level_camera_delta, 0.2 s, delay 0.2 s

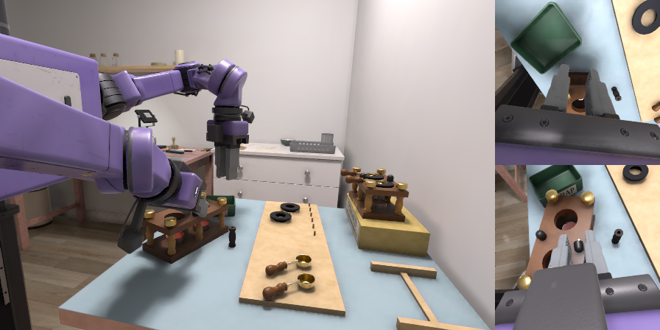R -95 181 482, 23 58 78, 96 0 -29, 22. L -46 146 623, 0 100 0, 71 0 -70, 25. Base. Camera 263, 0 20 98, 100 -2 0

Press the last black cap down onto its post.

R499494499500500500478 L500500500 B500500500
